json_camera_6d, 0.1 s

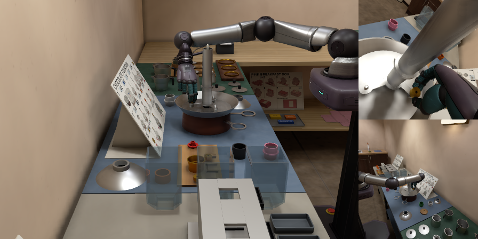R 47 -83 1537, 1 92 39, 12 39 -91, 16, tips 11 31 124, 24 62 125, 8 62 125, -10 43 56, -22 42 51. Base. Camera 642, -1 -92 -39
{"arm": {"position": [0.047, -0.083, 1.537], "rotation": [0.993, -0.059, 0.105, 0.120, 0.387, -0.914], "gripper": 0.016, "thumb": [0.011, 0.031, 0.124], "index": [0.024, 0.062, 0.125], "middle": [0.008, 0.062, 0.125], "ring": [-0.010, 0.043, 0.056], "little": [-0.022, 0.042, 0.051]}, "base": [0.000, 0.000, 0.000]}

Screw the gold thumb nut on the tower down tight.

{"arm": {"position": [0.049, -0.083, 1.537], "rotation": [1.000, -0.006, -0.022, -0.018, 0.391, -0.920], "gripper": 0.000, "thumb": [0.024, 0.065, 0.108], "index": [0.021, 0.045, 0.118], "middle": [0.005, 0.045, 0.116], "ring": [-0.010, 0.042, 0.056], "little": [-0.021, 0.042, 0.051]}, "base": [0.000, 0.000, 0.000]}
